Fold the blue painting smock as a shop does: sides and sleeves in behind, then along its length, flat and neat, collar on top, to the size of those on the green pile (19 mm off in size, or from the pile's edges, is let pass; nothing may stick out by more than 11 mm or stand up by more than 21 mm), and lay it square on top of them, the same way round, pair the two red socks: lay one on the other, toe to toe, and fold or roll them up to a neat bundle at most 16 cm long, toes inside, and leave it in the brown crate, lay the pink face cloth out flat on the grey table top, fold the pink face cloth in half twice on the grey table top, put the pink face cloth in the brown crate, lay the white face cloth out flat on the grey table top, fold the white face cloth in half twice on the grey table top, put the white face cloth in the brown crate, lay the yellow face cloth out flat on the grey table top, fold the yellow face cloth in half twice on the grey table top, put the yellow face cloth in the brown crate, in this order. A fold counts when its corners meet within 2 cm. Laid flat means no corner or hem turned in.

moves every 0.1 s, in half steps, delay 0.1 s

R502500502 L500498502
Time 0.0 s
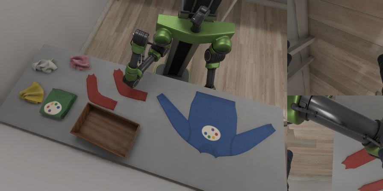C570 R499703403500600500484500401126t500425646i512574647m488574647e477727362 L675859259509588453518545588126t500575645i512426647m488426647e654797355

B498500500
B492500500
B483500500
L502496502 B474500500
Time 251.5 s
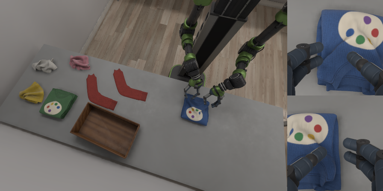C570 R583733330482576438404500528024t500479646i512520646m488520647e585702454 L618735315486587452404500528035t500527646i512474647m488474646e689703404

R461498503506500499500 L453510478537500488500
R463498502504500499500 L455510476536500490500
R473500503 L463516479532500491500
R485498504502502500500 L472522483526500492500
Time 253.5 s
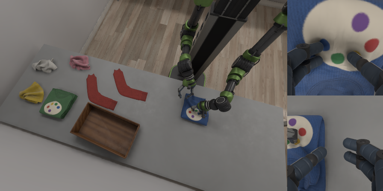C570 R574733330482579441404500528024t500479646i512520646m488520647e587702451 L604754307499600495404500528035t500527646i512474647m488474646e670698377

hold
hold
hold
Lt500501500
Li500499500
hold
hold
Lm500499501
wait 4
L502504500
L502508500
L502512500m500500499
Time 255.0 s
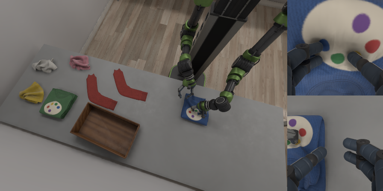C570 R574733330482579441404500528024t500479646i512520646m488520647e587702451 L604755307499600495404500528037t500527646i512474647m488474647e670698377

L500512502
L502512502
L502512502
L502510502i500500501
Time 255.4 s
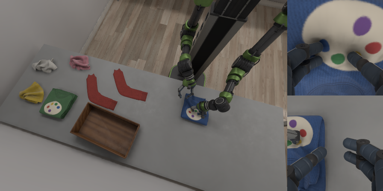C570 R574733330482579441404500528024t500479646i512520646m488520647e587702451 L604756307499600495404500528036t500527645i512474646m488474646e670698376

Lm500500501
R502500500
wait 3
Li500500499
hold
hold
Li500499500m500500501
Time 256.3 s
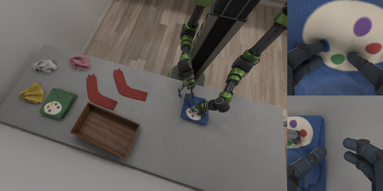C570 R574733330482579441404500528024t500479646i512520646m488520647e587702451 L604757307499600495404500528036t500527645i512474647m488474647e670698376

hold
Li500499501
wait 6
L502496502
L502486502
L502476502
L502470502
L502466502
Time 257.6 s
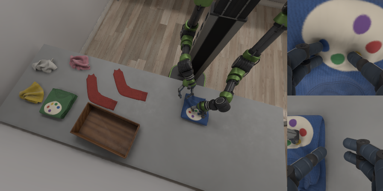C570 R574733330482579441404500528024t500479646i512520646m488520647e587702451 L604754307499600495404500528036t500527645i512473647m488474647e670698377

L502466502
L502466502i500501500m500500499
L502468502498500500500
L511470504487500504500
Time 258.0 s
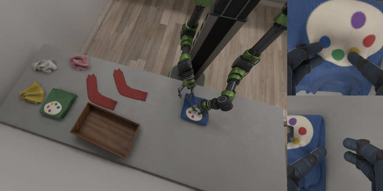C570 R574733330482579441404500528024t500479646i512520646m488520647e587702451 L604748307499600495404500528036t500527646i512474647m488474647e670698377

L525474508476500508500
L534474512470500509500
L538474515468500511500
L536474514466500510500
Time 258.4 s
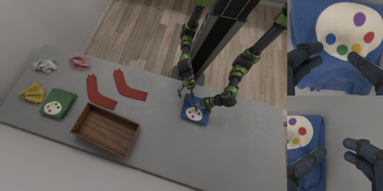C570 R574733330482579441404500528024t500479646i512520646m488520647e587702451 L608743308494598481404500528036t500528646i512474647m488474646e677701386

L536476514466500510500
L536476512466500510500
L536476512466500510500
L536476512464500510500
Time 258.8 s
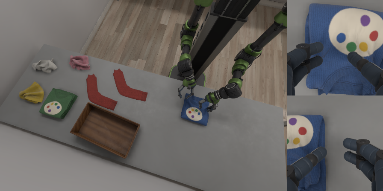C570 R574733330482579441404500528024t500479646i512520646m488520647e587702451 L613739310489592463404500528036t500528646i512474647m488474646e684703396

L534478512466500508500
L525484508477500506500
hold
hold
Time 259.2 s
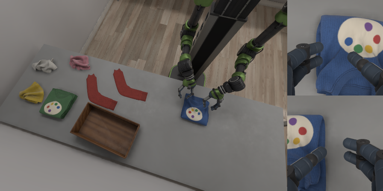C570 R574733330482579441404500528024t500479646i512520646m488520647e587702451 L619735311484583446404500529036t500527646i512474647m488474646e691703408

hold
hold
L486506489513500496500
L469512478523500494500
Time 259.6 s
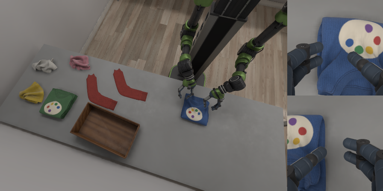C570 R574733330482579441404500528024t500479646i512520646m488520647e587702451 L619735311484582445404500528036t500527646i512474647m488474646e692703408

L457518466532500491500
L455520464534500490500
L455518464534500490500
L457518466534500490500
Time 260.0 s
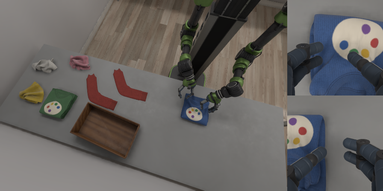C570 R574733330482579441404500528024t500479646i512520646m488520647e587702451 L613739306488591459404500529036t500528646i512474647m488474646e683703395

L457518466534500490500
L457518466534500490500
L457518464534500490500
L459518467532500491500
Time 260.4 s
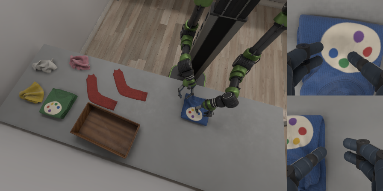C570 R574733330482579441404500528024t500479646i512520646m488520647e587702451 L605743300494598480404500529036t500528646i512474647m488474646e672699378

L472520477521500494500
L486522489
L496524499
L500524502
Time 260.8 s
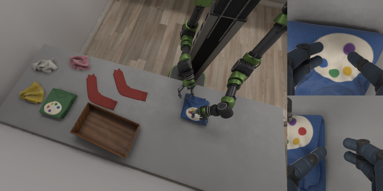C570 R574733330482579441404500528024t500479646i512520646m488520647e587702451 L600747296499600495404500529036t500528646i512474647m488474646e665692366

L500522500
L500522500
L500520500
L500518500
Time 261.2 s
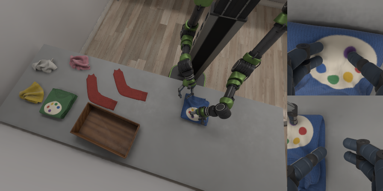C570 R574733330482579441404500528024t500479646i512520646m488520647e587702451 L599752296499600495404500529036t500527646i512474647m488474646e664692366

L502518502
L502518502
L502520502
L502520502t500499500
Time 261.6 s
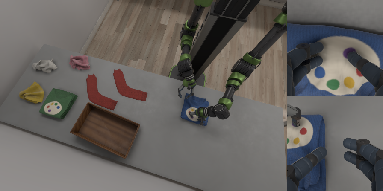C570 R574733330482579441404500528024t500479646i512520646m488520647e587702451 L599754296499600495404500529036t500527646i512474647m488474646e664692366

hold
L502508500i500499500
hold
Lm500500501
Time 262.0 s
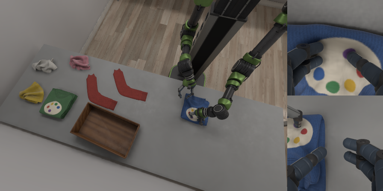C570 R574733330482579441404500528024t500479646i512520646m488520647e587702451 L599756296498600495404500529036t500527645i512474647m488474646e664692366

L502506502
hold
hold
Lt500501500
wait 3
Lt500501501
hold
hold
R500500500502500498500t500497500i500503500m500503500 L502492502t500498499i500502499m500503499
R502502500506500499500 L504478503t500491497i500508498m500508498
R502502500509500497500 L504466503t500484495i500512497m500513496
R504502501509500497500 L502458502t500484495i500512497m500513496
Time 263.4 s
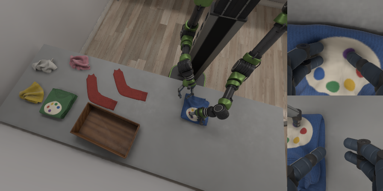C570 R574733330483580442404500528028t500477646i512522646m488522647e587702450 L599755296498600495404500529032t500525645i512476646m488476646e664692366

R502502500509500497500 L501456504t500490497m500509498
R504504501511500498500 L505458507t500498500i500503500m500503500
R515510496515500494500 L522468516t500513505i500491503m500490504
R526516492521500494500 L541478523498500502500
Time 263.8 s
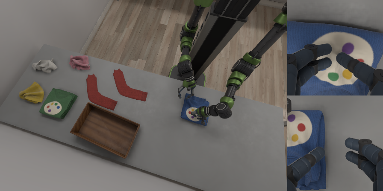C570 R575734330484584448404500528030t500476646i512523646m488523647e585703446 L600747296498600494404500529007t500511641i512487644m488488643e665693367

R532522489526500492500 L554486530496500501500
R534522490526500492500 L557488532494500501500
R534524490526500492500 L559488535494500501500m500498500
R532522489526500492500 L557490534
